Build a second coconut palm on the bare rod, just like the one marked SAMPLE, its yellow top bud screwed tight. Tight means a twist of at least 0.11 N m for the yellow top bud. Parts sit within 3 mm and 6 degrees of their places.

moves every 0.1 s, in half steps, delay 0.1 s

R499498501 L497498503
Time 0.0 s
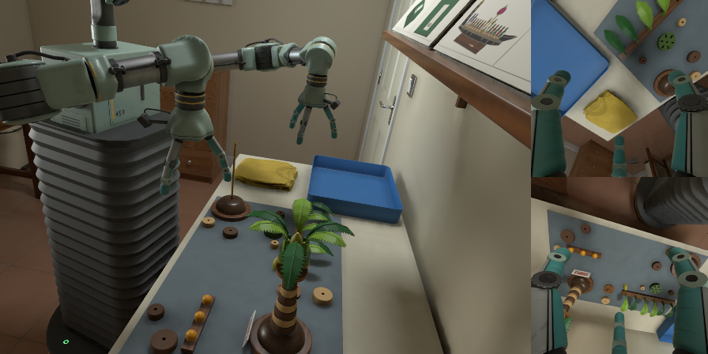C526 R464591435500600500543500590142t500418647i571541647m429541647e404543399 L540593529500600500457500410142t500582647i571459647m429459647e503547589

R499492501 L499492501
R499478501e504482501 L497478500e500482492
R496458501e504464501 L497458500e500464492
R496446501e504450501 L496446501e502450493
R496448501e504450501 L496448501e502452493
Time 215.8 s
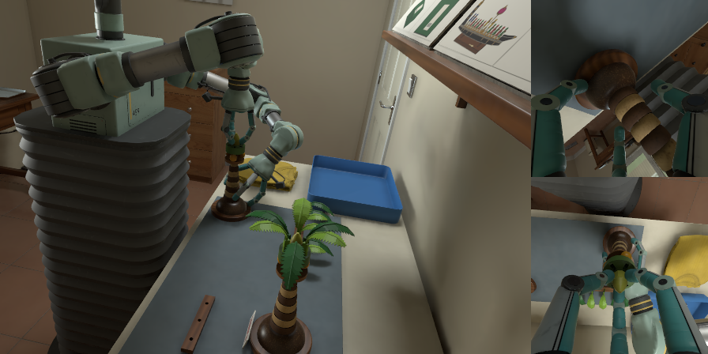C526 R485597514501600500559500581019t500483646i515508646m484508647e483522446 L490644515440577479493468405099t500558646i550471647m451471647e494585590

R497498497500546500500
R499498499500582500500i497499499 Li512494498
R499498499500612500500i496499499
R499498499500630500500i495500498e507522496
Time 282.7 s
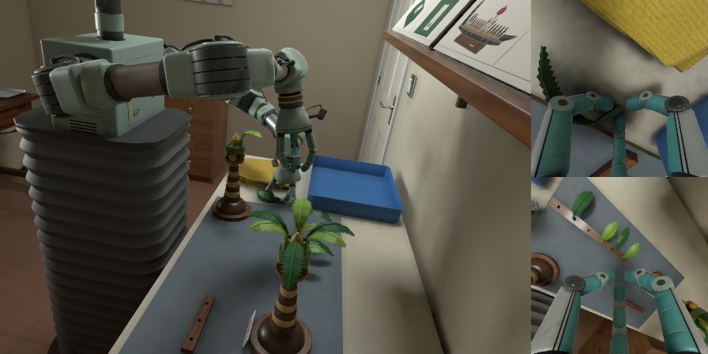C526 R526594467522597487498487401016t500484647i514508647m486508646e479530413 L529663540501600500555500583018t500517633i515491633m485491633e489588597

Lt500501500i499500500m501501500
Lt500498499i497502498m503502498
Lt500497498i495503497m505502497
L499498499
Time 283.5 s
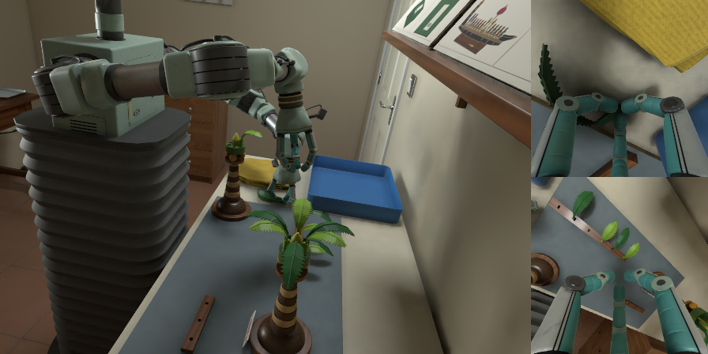C526 R526594467522597487498487401016t500484647i514508647m486508646e479530413 L530663540501600500555500583008t500511631i511495631m489495631e489588597

hold
L497494497
L497490497
L499486499
L497482500
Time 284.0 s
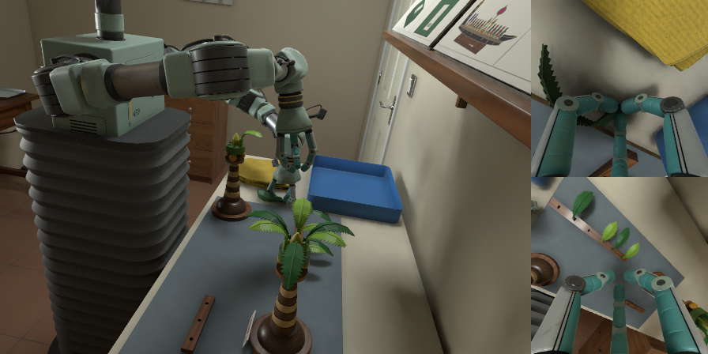C526 R527594467522597487498487401016t500484647i514508647m486508646e479530413 L530662540501600500555500583008t500511631i511495631m489495631e489588597

L497478500
L496476499m504500498
L499476499
L499476499
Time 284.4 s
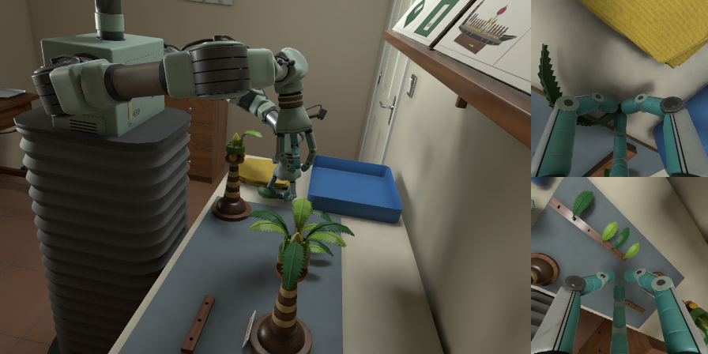C526 R526594467522597487498487401016t500484647i514508647m486508646e479530413 L529659540501600500555500583008t500511631i511495631m489495631e490586597

L499474499
L497476500
hold
hold
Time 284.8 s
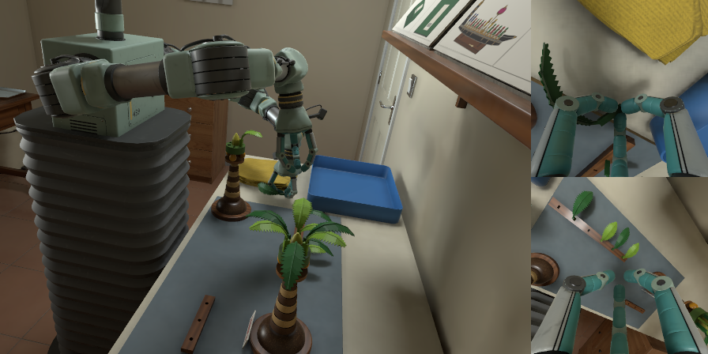C526 R527594467522597487498487401016t500484647i514508647m486508646e479530413 L530655540501600500555500583008t500511631i511495631m489495631e490584598

hold
L497496497
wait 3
L500478497
L502456493
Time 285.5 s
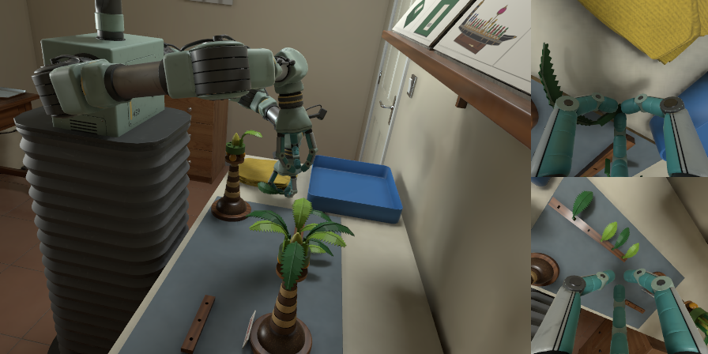C526 R527594467522597487498487401016t500484647i514508647m486508646e479530413 L529655540501600500555500583008t500511631i511495631m489495631e490584598

L506436489
L506432483497500503500
L503432472491500506500
L499438459486500508500
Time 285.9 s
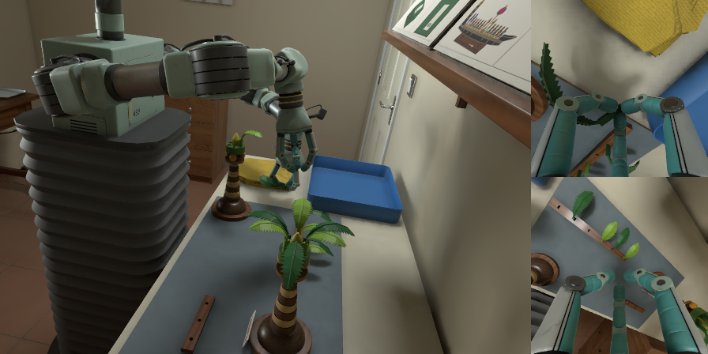C526 R526594467522597487498487401016t500484647i514508647m486508646e479530413 L531646539501600499555500583008t500511631i511495631m489495631e492579598

L495450443477500514500
L491464431471498517500
L487474423466498519500
L484480421464498521500
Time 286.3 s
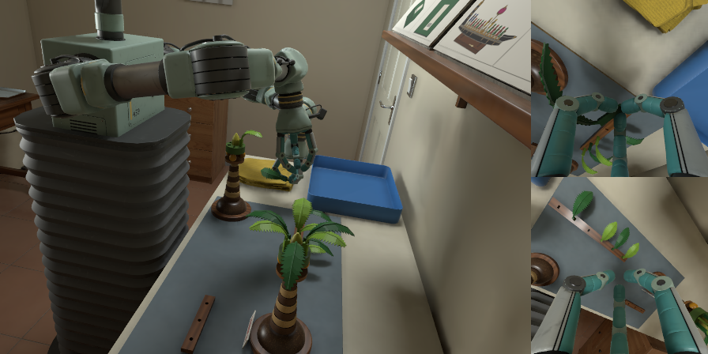C526 R526594467522597487498487401016t500484647i514508647m486508646e479530413 L530637529493599487555514583008t500511631i511495631m489495631e494577595

L484482421463498522500
L485484419463498522500
L484484421464498521500
L484484421464498521500
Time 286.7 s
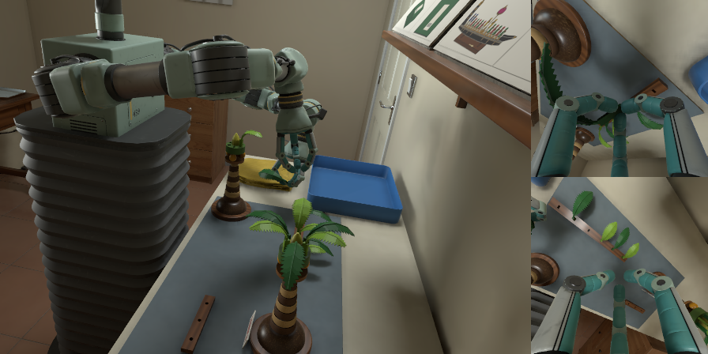C526 R527594467522597487498487401016t500484647i514508647m486508646e479530413 L528634515481592466550539577008t500511631i511495631m489495631e495583590

L484484421463500519500
L485484422463500519500
L484484421464498521500
L484484421463498522500
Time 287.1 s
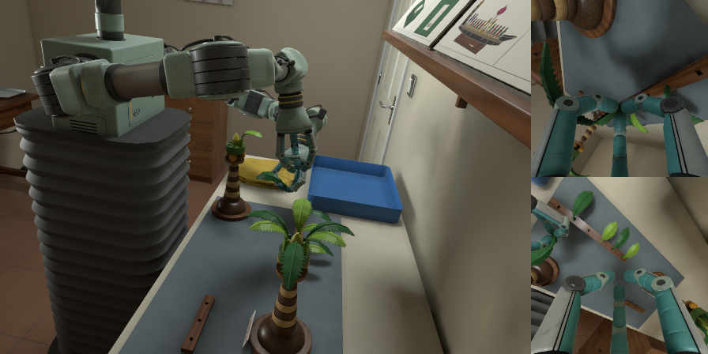C526 R526594467522597487498487401016t500484647i514508647m486508646e479530413 L525631500470579447543561566008t500511631i511495631m489495631e495589584

L484486418463498522500m503501498
L484484418464498521500
L484484418464498521500
L484484421466498519500
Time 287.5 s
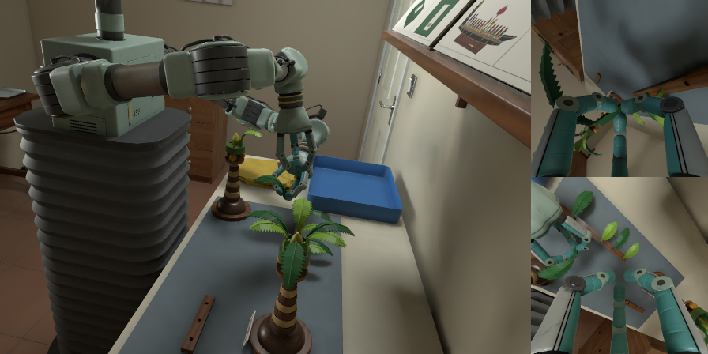C526 R526594467522597487498487401016t500484647i514508647m486508646e479530413 L523629485461561431533580551008t500511631i511495631m489495631e494597575

L484488429469500519500
L487488440474500517500
L491490456480500511500
L492492472487498507500
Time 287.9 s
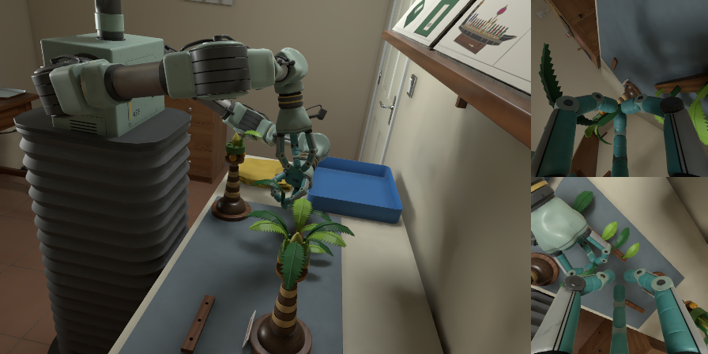C526 R526594467522597487498487401016t500484647i514508647m486508646e479530413 L520626472455541421523591534008t500511631i511495631m489495631e493603565

L493496484
hold
Lm503500499
hold
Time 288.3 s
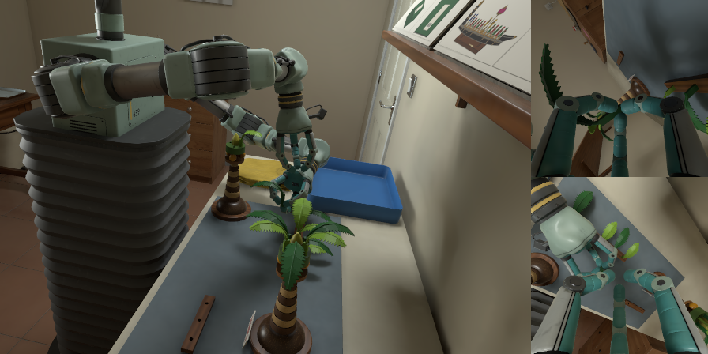C526 R526594467522597487498487401016t500484647i514508647m486508646e479530413 L520625468454535418520594529008t500511631i511495631m489495631e492605562

hold
R494518500504498496500
R489538500511496492500 Lm504500498
R484556501519494488500
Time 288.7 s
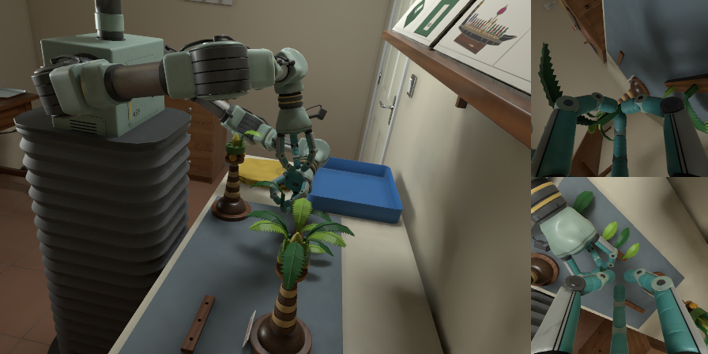C526 R526595467523597488498488401016t500484647i514508647m486508646e479531413 L520625468455535418520594529008t500511631i511495631m489495632e492605562

R484558501521494488500 Li496500498
R486550500519496490500
R487536501514498492500 Lm503501498
R491520503509498494500
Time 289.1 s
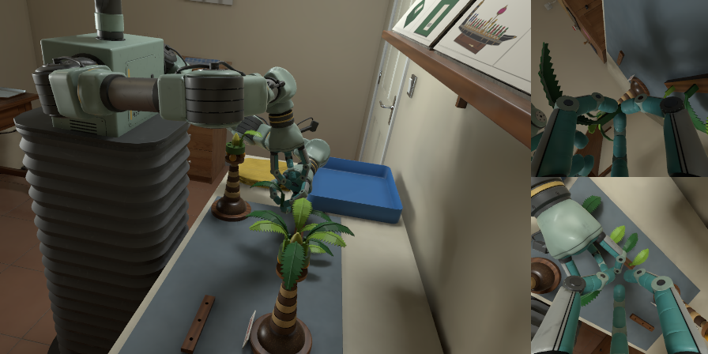C526 R524605467530596499501499400016t500484647i514508647m486508646e478541404 L520625468455535418520594529008t500511631i511495631m489494632e492605562

hold
hold
hold
hold
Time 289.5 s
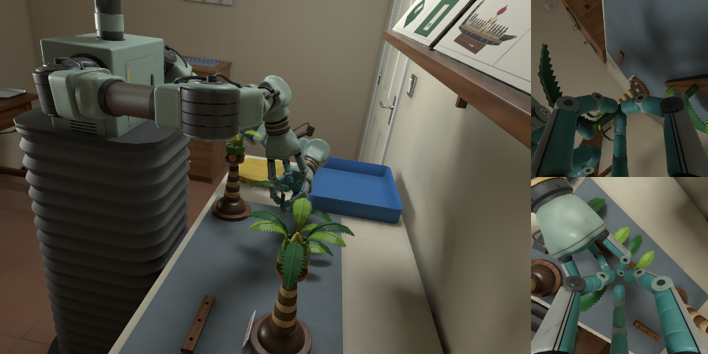C526 R524608468532595503502503400016t500484647i514508647m486508646e477544402 L520625468455535418520594529008t500511631i511495631m489495631e492605562

R494504497501502501500
R492510497503502503500
R489516500
R489518503
R487518507
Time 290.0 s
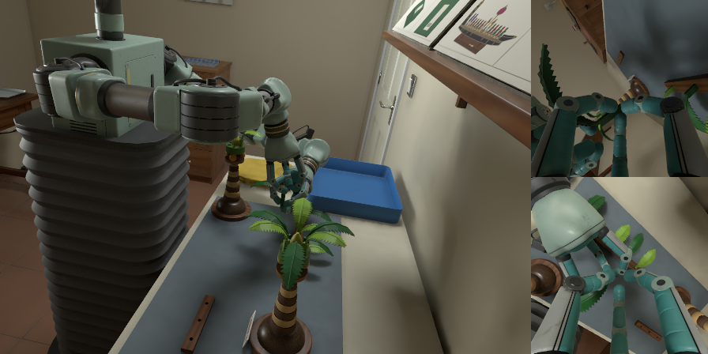C526 R523610467531595504501504400016t500484647i514508647m486508646e477546401 L520625468455535418520594529008t500511631i511495631m489495631e492605562

R486516508
R483512508
R483508508
R483506508
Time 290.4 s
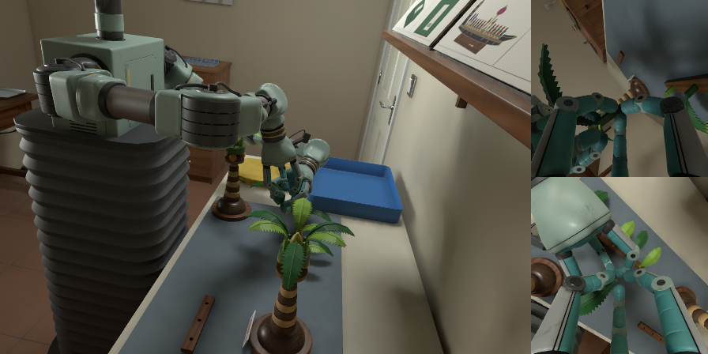C526 R521613468531595504501504400016t500484647i514508647m486508646e477548402 L520625468455535418520594529008t500511631i511495631m489495631e492605562

R484504510t500503500i498498500m503499500
R490502504t500503499i496498498m504498498
R497500500t500504499i495497498m505497498
hold
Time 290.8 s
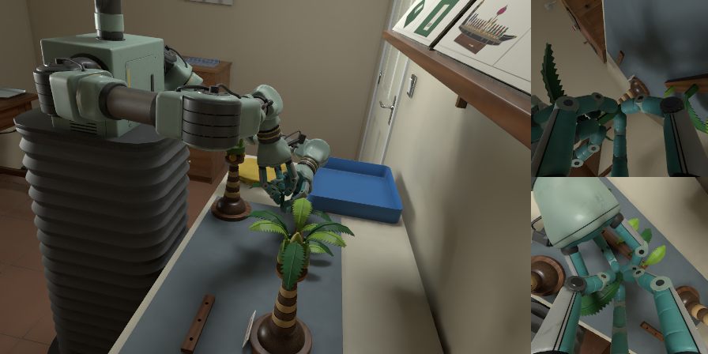C526 R519615470531595504501504400012t500486646i512507646m488507646e477549402 L520625468455535418520594529008t500511631i511495631m489495631e492605562

hold
Rt500502499
R497496500
Ri498499500
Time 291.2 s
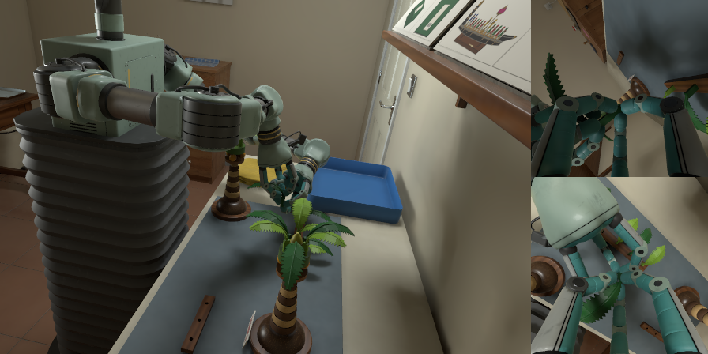C526 R519615470531595504501504400007t500488646i510505645m490506645e477549402 L520625468455535418520594529008t500511631i511495631m489495631e492605562

hold
hold
Ri498499499
hold
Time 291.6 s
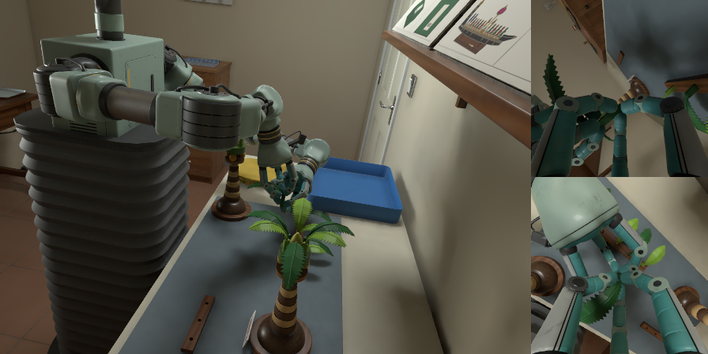C526 R519615470531595504501504400007t500488646i509505645m490506645e477549402 L520625468455535418520594529008t500511631i511494631m489495631e492605562

hold
R497496503
hold
Rm502500500
R497498500
hold
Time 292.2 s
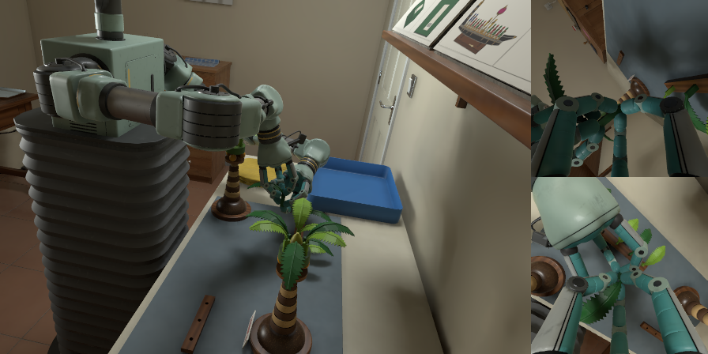C526 R519614470531595504501504400007t500488646i509505645m489506646e477549402 L520625468455535418520594529008t500511631i511494631m489495631e492605562

Li497501498
Rm502499499 Lt500503500i500499499m500499499
Rt500501500 Lt500508502i505496501m495496501
Ri497498499 Lt500511502i508494501m492494502
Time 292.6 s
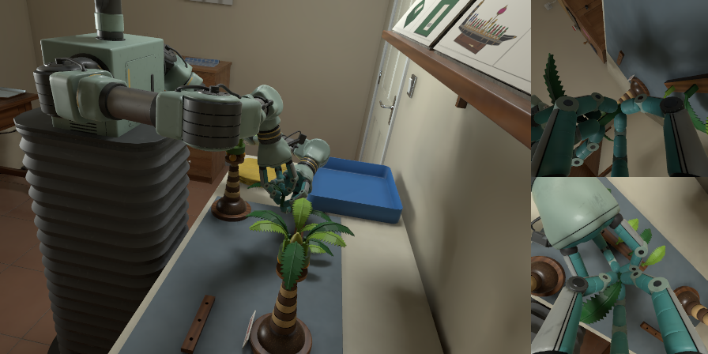C526 R519615470531595504501504400007t500488646i509505645m490506646e477549402 L520625468455535418520594529008t500512631i512494631m489495631e492605562

Li508495501m492494502
Rt500502500
Rt500502499i499499499m503499499 Li502499500
Rm502499499
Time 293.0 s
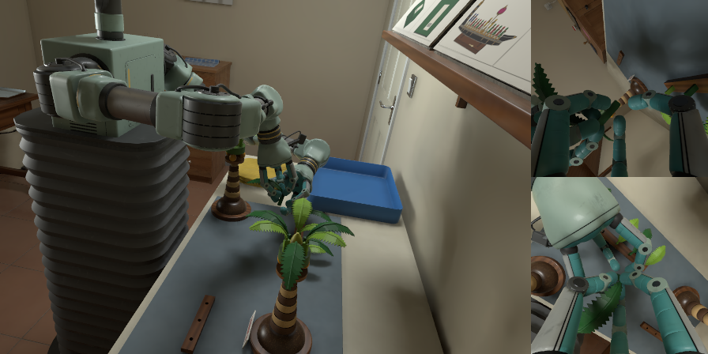C526 R519615470531595504501504400005t500489646i508504645m490505645e477549402 L520625468455535418520594529028t500522633i520489632m481489633e492605562

Ri500501500m501500500
Rt500499500
Rt500499501i500501501m499501501
L501498510
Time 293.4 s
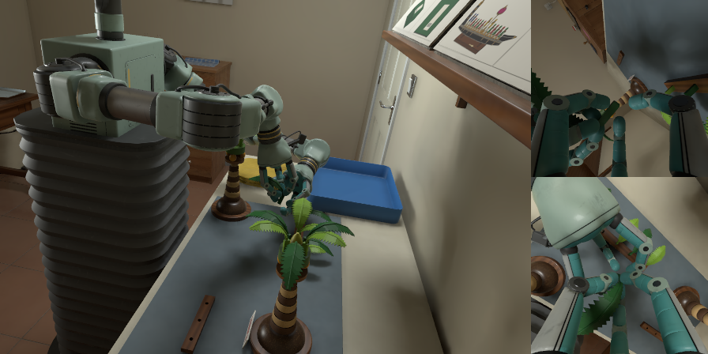C526 R519615470531595504501504400005t500489645i509505645m491505646e477549402 L520625468455535418520594529030t500523633i520489632m480488633e492605562

R499496499i501501500 L505498517
R500494500 L510500524
R500490500t500499500 L511500526
R500486500 L511500523
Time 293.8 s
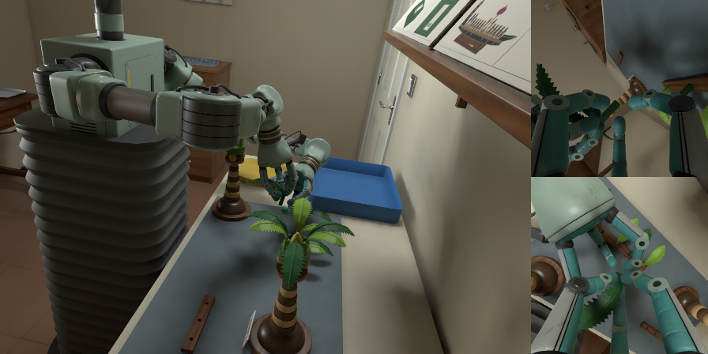C526 R519614470531595504501504400006t500488646i509506646m490506646e477548402 L521626470455535418520594529030t500523633i520489632m480488633e492604563

R497482500 L508500520
R497480500 L504498513
R497480500t500502500i498499500m502499500 L500498506
R500482497t500504499i496498499m503498498
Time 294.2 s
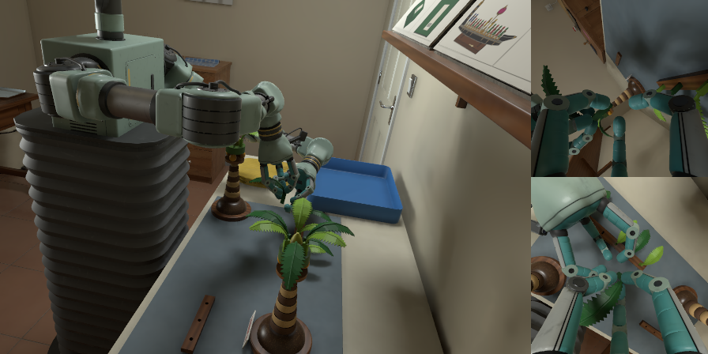C526 R519612470531595504501504400008t500487646i510506646m490506646e477547402 L523626474455535418519594529030t500523633i520489632m480488633e493603565

R501484496t500504500i498498501m504498500
R500486497t500504501i500499501m499500501
R500488500t500500499i499499499m501500499
R499490501t500502498i495498497m505497497
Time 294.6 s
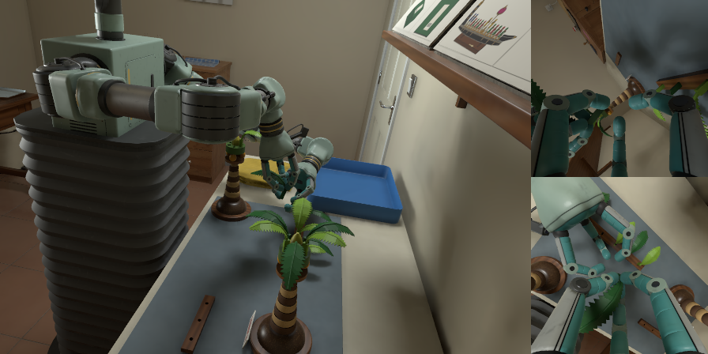C526 R520609469531595504501504400004t500490647i509505647m491505647e477545402 L523626474455535418520594529030t500523633i520489632m480488633e493603565

R499490501m506496496
R497492500t500504499i495498498m507497497
R497492500t500503499
Ri494498498
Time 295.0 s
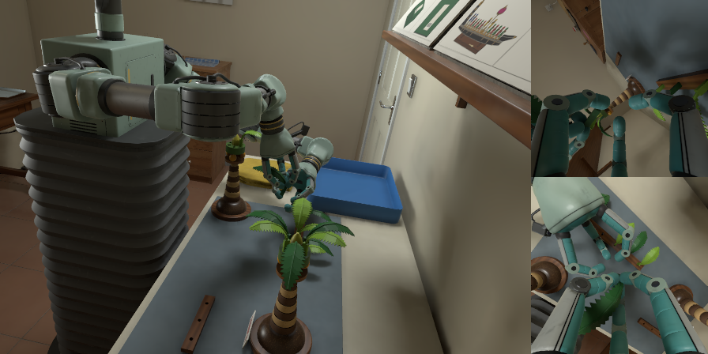C526 R520608469531595504501504400002t500491645i508504646m492504645e477544402 L523626474455535418520594529030t500523633i520489632m480488633e493603565

hold
hold
R497470500i494498497m506499498 L507490518
R494444497500498500500 L516480537501502499500
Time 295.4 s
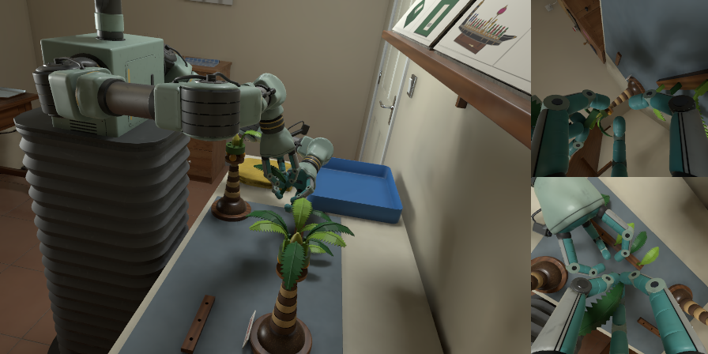C526 R520608469531595504501504400001t500492646i508504646m492504646e477544402 L523626474455535418520594529030t500523633i520489632m480488633e493603565

R482426493500488500500e486464486 L516464554509502494500
R462430487499470501500 L508452557517506489500
R432440482499442499500 L495434564530510482500
R408446486497418497500 L488418568541512476500e529418547
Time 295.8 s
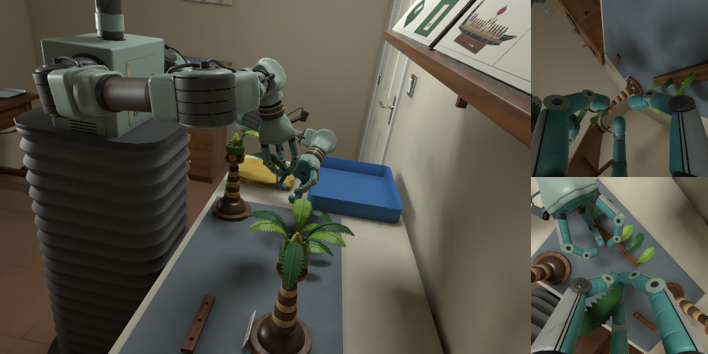C526 R518598468530595506508504400001t500492645i508504646m492504646e474538399 L526622482454540420523592533030t500523633i520489632m480488633e495598570

R394454509499402493500 L482406570550516474500e532396544
R393458537500396489500 L478402569553518471500
R399464568502392484500 L478402566554520472500
R405466592503392480500m506500497 L475404560554520475500
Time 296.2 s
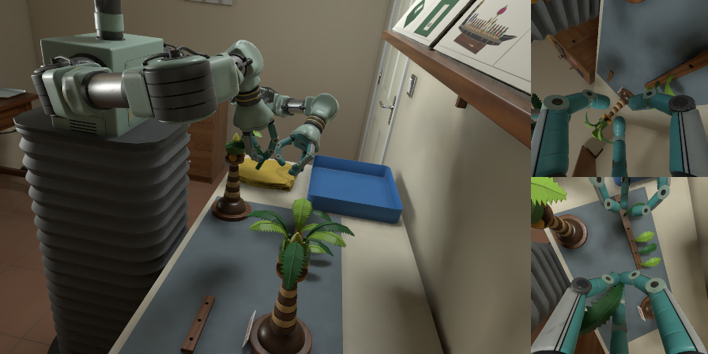C526 R501589469527594521559501419001t500492645i508504647m492504646e467534390 L524607495457566439539575553030t500523633i520489632m480488633e500582579

R411468609505394476500 L471412548554520478500
R421470614507396470500 L467424535554522478500
R439472607507406468500 L463436522555524480500
R461476597509416469500 L460446514554524481500
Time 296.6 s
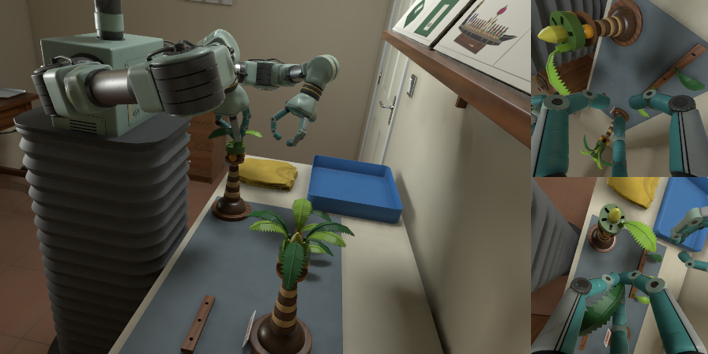C526 R485583487521590538595490472001t500492645i508504647m492504646e470532395 L519593505462588470556547568030t500523633i520489632m480488633e504559580

R488484582509432472500 L463456508548520484500
R509498567507444476500 L469468505541516488500
R518524550504462482500t500501500 L477478503530512490500
R514544534503478489500 L483486500520508495500
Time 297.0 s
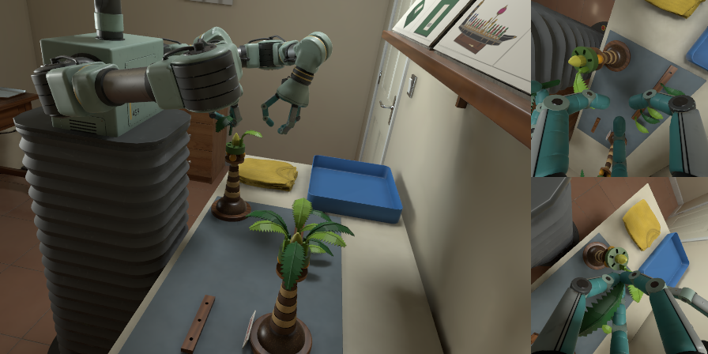C526 R481580503516584551595473515001t500492645i508504647m492504646e475532404 L514585508470596502568520570030t500523633i520489632m480488633e506541571

R505550523m507500497
R501540513
R497524506501500499500
hold
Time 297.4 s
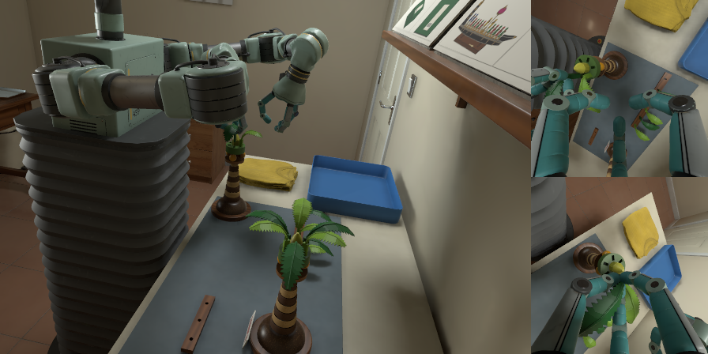C526 R483588508515583554592468524001t500492646i508504647m493504646e479539407 L512584508473596512571512569030t500523633i520489632m480488633e506537568

Ri494499497m506499498
hold
hold
R499498499503502503500t500503499i494498497
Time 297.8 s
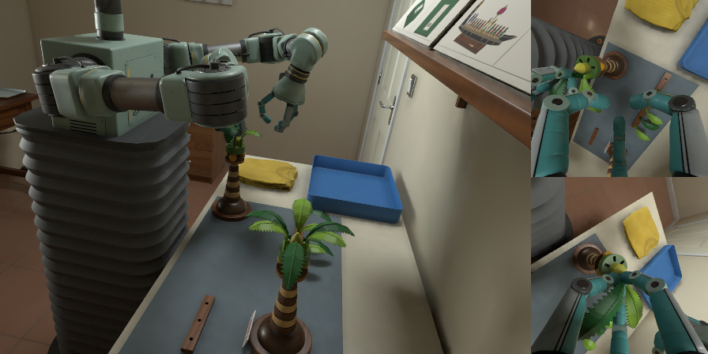C526 R483590509515583554591468524001t500492646i508504647m493504646e479540407 L512584508473596511571512569030t500523633i520489632m480488633e506537568

R497498497507504504500
R497498494508504506500
R497498494510504504500t500501499
R497500494507504504500
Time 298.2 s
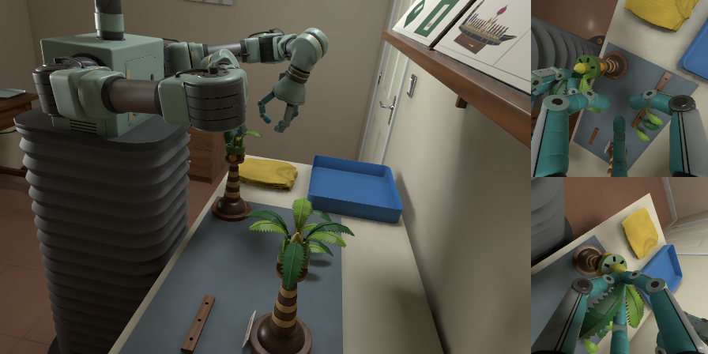C526 R483590508514581556593469522001t500492646i509505647m493505646e478542405 L512584508473596511571512569030t500523633i520489632m480488633e506537568

R497500494507504504500 L497496500
R497500497t500503499
hold
R496500501
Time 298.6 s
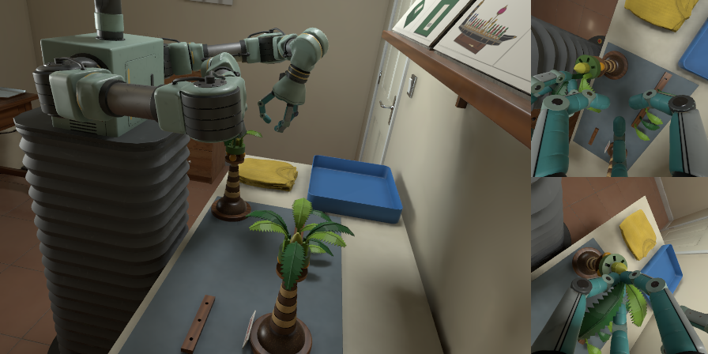C526 R483590507513579559594471518001t500492646i509504647m493504646e477545403 L512583508473596511571512569030t500523633i520489632m480488633e506537568

Rt500501499
hold
hold
Rt500503499
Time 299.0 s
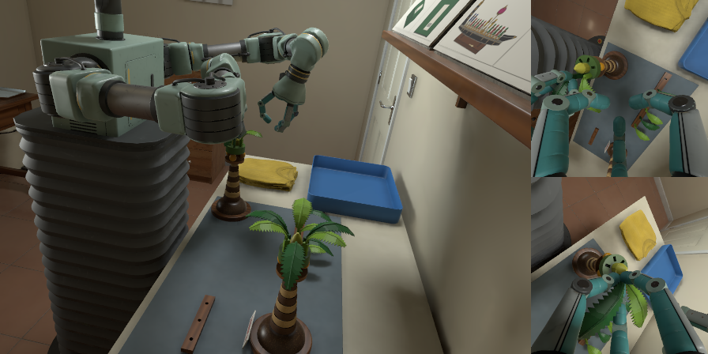C526 R483590507513579560594471518001t500492646i509504647m493504646e477545403 L512583508473596511571512569030t500523633i520489632m480488633e505537568

hold
hold
R499500499501500499500t500501499
R497504497
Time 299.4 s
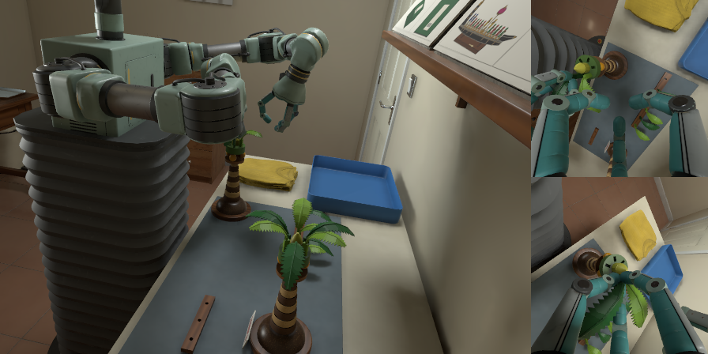C526 R483590507513579560594471518001t500493646i509505647m493505646e477545403 L512583508473596511571512569030t500523633i520489632m480488633e506537568

R497506497501500499500
R496504499t500502499
R497504500
R497504500
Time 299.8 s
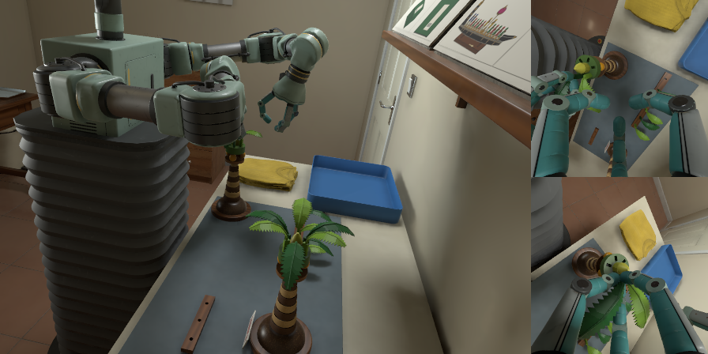C526 R483591507514579560594470518001t500492646i509504647m493504646e477546402 L512583508473596511571512569030t500523633i520489632m480488633e506537568

hold
hold
hold
R497502500501498499500
R497506500503498497500
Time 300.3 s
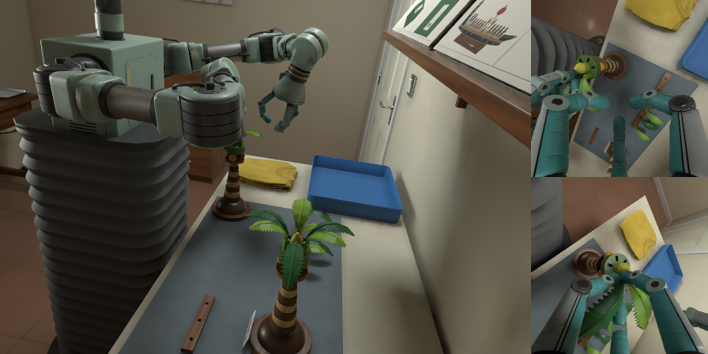C526 R483592507514579560594470518001t500492646i509504647m493504646e477547402 L512583508473596511571512569030t500523633i520489632m480488633e506537568

R497508500503498497500
R496508499
R496508499503500500500
R497508500
